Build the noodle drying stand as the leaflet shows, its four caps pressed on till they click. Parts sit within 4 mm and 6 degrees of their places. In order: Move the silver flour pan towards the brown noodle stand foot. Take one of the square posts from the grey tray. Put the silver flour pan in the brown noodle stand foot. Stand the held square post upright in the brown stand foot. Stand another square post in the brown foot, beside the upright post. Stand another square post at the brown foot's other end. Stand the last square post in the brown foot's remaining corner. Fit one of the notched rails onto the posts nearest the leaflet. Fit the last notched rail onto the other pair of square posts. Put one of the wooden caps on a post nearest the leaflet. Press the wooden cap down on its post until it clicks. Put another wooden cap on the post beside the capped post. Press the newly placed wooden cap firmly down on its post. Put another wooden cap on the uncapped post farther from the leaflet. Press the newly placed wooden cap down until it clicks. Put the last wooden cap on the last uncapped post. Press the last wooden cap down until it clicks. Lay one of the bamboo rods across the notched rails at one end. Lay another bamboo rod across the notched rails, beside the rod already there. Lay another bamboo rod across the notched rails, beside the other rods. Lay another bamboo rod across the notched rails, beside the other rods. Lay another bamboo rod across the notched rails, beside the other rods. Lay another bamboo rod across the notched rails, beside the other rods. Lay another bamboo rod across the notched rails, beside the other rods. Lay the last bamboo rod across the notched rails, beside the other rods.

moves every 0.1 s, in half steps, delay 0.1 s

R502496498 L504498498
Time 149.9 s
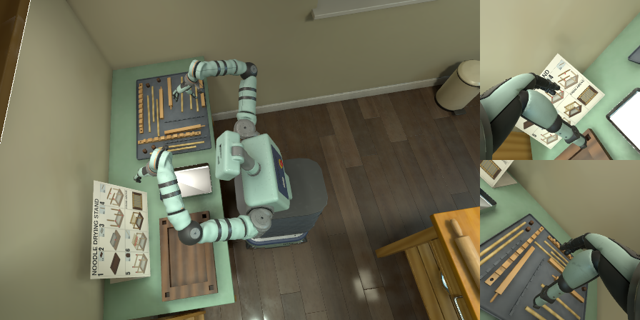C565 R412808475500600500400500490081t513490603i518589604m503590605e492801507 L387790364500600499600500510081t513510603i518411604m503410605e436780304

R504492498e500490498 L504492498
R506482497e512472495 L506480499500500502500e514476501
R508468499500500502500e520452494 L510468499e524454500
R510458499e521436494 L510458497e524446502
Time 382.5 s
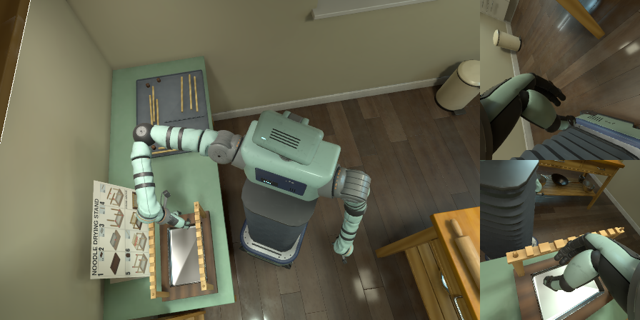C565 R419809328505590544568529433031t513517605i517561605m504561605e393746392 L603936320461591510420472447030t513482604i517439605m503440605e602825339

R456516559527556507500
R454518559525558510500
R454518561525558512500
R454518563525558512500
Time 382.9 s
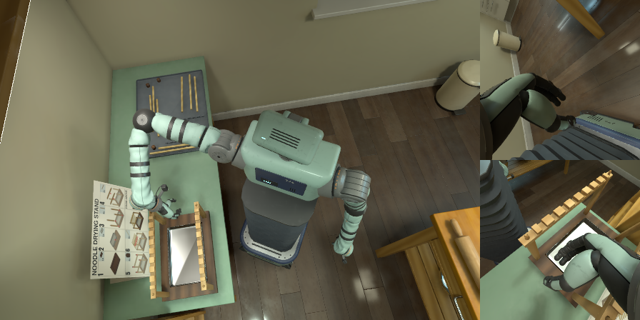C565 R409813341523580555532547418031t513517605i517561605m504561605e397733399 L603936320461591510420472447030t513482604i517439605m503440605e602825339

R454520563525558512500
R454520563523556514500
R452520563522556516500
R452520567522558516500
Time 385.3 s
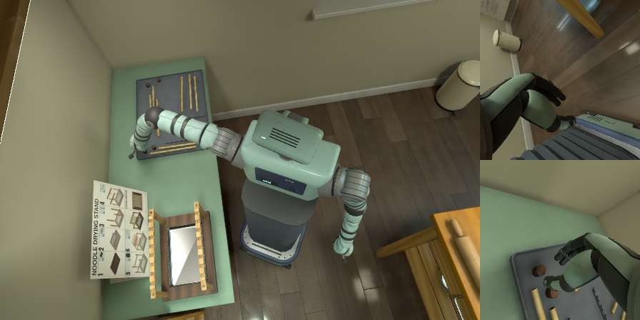C565 R343858436503600500437502578031t513517605i517561605m504561605e400754413 L603936320461592510420472447030t513482604i517439605m503440605e602825339

R502518498
hold
hold
hold
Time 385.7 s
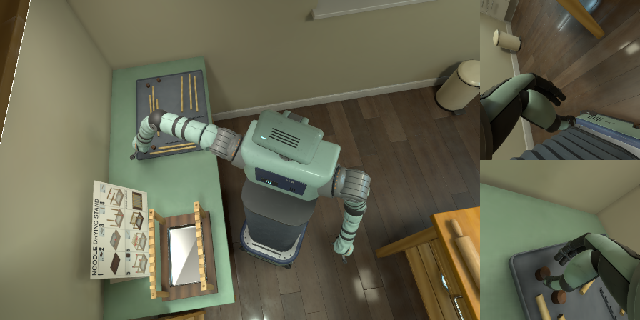C565 R342863437500600500438500579031t513517605i517561605m504561605e400760414 L603936320461591510420472447030t513482604i517439605m503440605e602825339

hold
hold
R501496494
hold
hold
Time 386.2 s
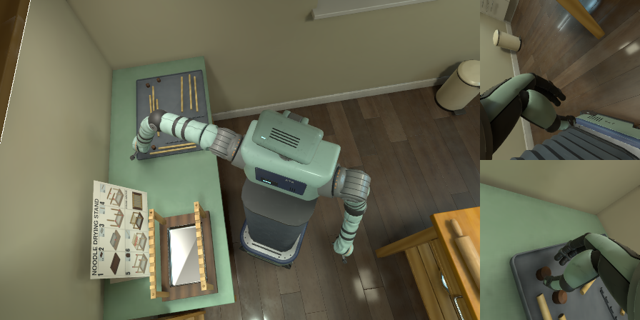C565 R342863436500600500438500579031t513517605i517561605m504561605e400760414 L603936320461591510420472447030t513482604i517439605m503440605e602825339

hold
R502506498
R502516498
R502524498498500502500
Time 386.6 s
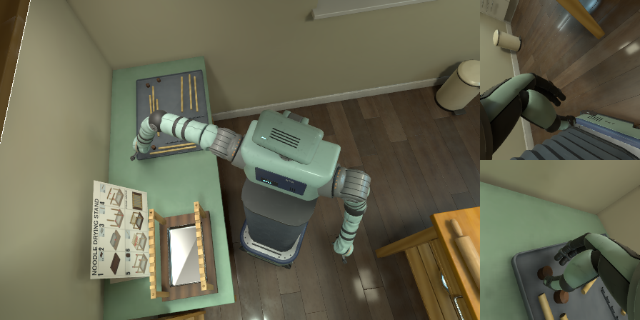C565 R342864436500600500438500579031t513517605i517561605m504561605e400760414 L603936320461591510420472447030t513482604i517439605m503440605e602825339

R502528498
R502524498
R502516498500500500500
R502508498
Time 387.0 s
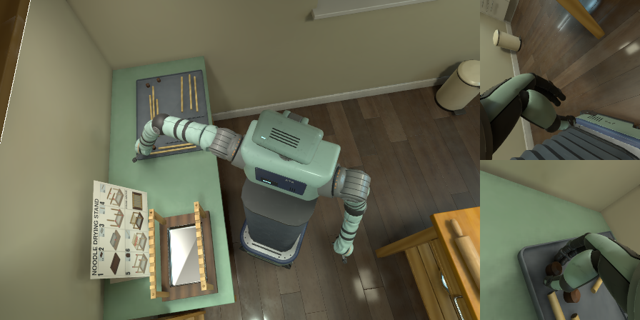C565 R342870436500600499438500579031t513517605i517561605m504561605e402767414 L603936320461591510420472447030t513482604i517439605m503440605e602825339

hold
hold
Rt501507500i500494501m500496500
Rt501509500i500491501m500487500
Rt501513499m499489501
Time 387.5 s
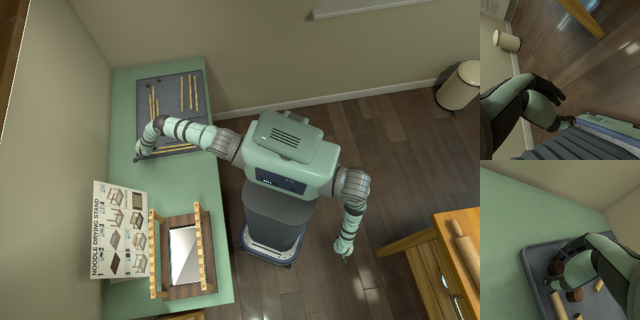C565 R342871436500600499438500579030t513518605i517560605m504561605e402769414 L603936320461591510420472447030t513482604i517439605m503440605e602825339

Rt500508500i500489499m500491500
R502498498i500487497m500498499
Rm501500498
Rt500506498m501503497
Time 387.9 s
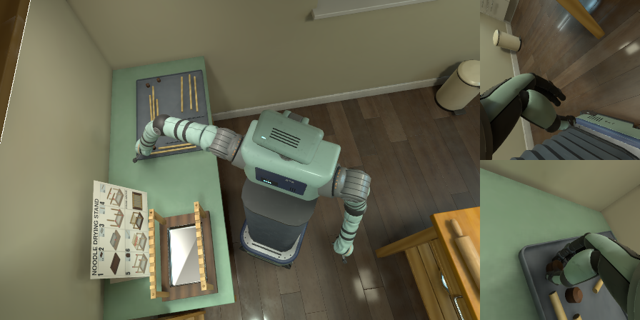C565 R342871436500600500438500579015t514525605i518553606m503551606e402769414 L603936320461591510420472447030t513482604i517439605m503440605e602825339

Rt500508496m501505497
Rt501510495m500503500
Rt501512495m499500502
Rt502513495
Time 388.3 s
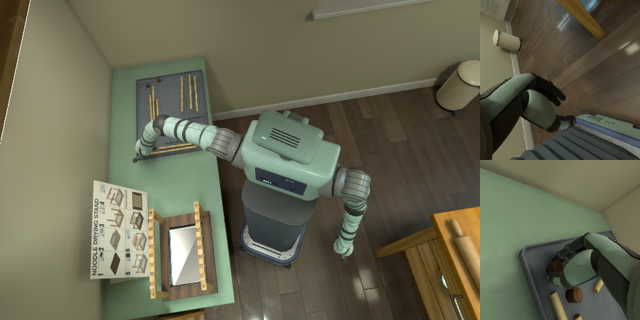C565 R342871436500600499438500579016t512525604i518552606m504555603e402769414 L603936320461591510420472447030t513482604i517439605m503440605e602825339

Rt503514496
hold
R500494500
R500488500
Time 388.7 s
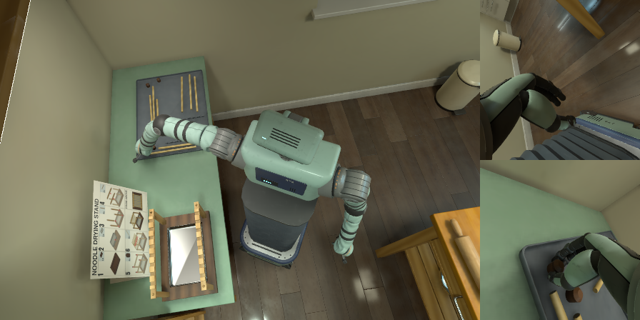C565 R342871436500600499438500579014t512526603i518553606m503554605e402769414 L603936320461591510420472447030t513482604i517439605m503440605e602825339

R502476498
R502464498
R502450498
R504446498
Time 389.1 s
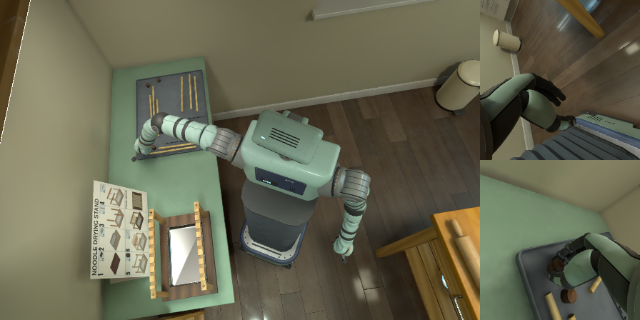C565 R342867436500600499438500579014t512527603i519554607m503554605e401764414 L603936320461592510420472447030t513482604i517439605m503440605e602825339

R502464498
hold
hold
hold
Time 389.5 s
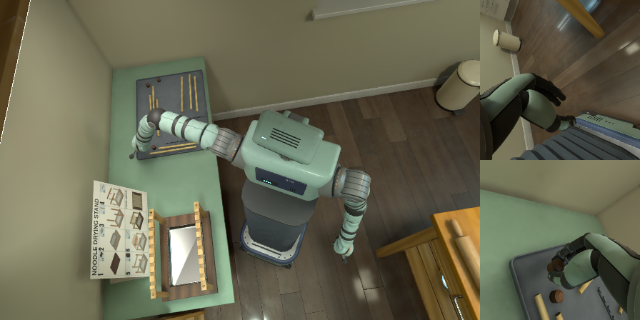C565 R342860436500600499438500579014t512527603i519554607m503554605e400756414 L604936320461591510420472447030t513482604i517439605m503440605e602825339

R508478475498496496500
R513456450497490492500
R517440430497486490500
R521434413495484488500
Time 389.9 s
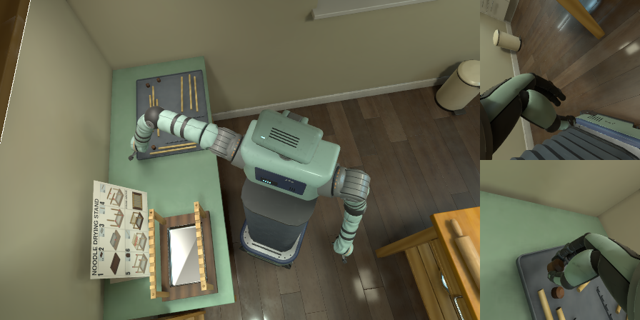C565 R343856431502600498435503576014t512527603i519554607m503554605e399750412 L603936320461592510420472447030t513482604i517439605m503440605e602825339

R522434403495480488500
R522436399495478486500
R524438395493476487500
R525440393491476487500
